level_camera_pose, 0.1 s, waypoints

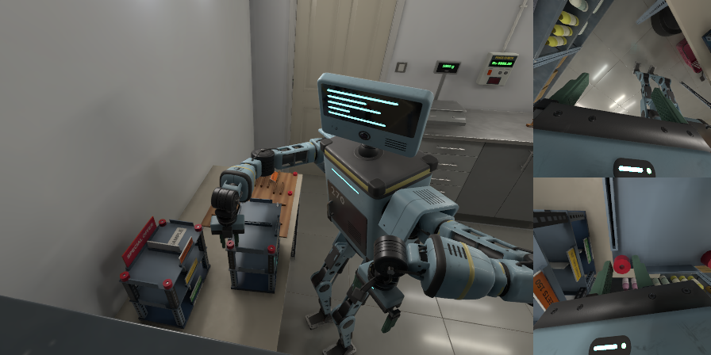R -134 772 682, 0 100 0, 100 0 5, 35. L 276 715 410, 0 100 0, -37 0 93, 110. Base. Camera 1032, 0 58 82, 100 0 0
R466693420500600500600500505035 L569679353500600500463500593110 B500500500

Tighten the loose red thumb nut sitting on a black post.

R466693421500600500600500506033
